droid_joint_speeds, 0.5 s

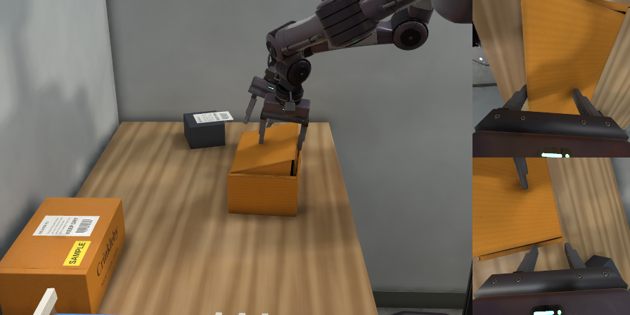R joints 9 17 -2 77 -54 -46 151, 535 -205 905, 35 32 -88, 94 -14 32, 53. L joints 62 4 -99 66 -57 -23 54, 464 -73 912, 13 -14 -98, 99 -2 13, 88. Torso joints 931. Base. Camera 411 1287 1501, 11 -90 -42, -99 -12 -2

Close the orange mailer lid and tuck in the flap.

[0.00, 0.00, 0.00, 0.00, 0.00, 0.00, 0.00, 0.51, -0.01, -0.02, 0.03, -0.06, -0.07, 0.08, -0.01, 0.02, 0.000, 0.000, 0.000, 0.000]
